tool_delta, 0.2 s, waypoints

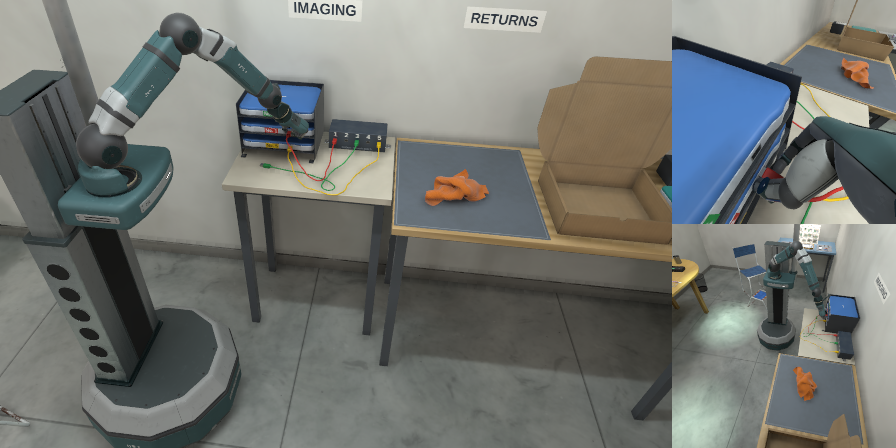R -134 835 1500, -24 83 50, 95 31 -5, 11, tips 29 15 123, 19 42 116, 5 40 64. Base. Camera 1740, 1 64 77, 100 -2 0

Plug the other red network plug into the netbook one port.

R499500500500500500489t496505501i501496498m500501500 B500500500
